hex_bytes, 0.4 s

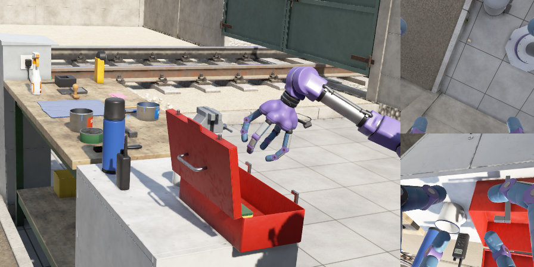R 231 569 1891, -44 89 13, -50 -12 -86, 82, tips 0 -51 179, 51 0 179, 0 51 179, -51 0 179. L 559 287 853, -29 96 3, -6 -5 100, 195, tips 0 110 179, 110 0 179, 0 -110 179, -110 0 179. Camera 733, 2 27 96, 100 -7 0

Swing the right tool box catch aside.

8B783096C7B78828B294A800800800800800800800800800800800800801800800800800800000800800800800800800800800800800800800
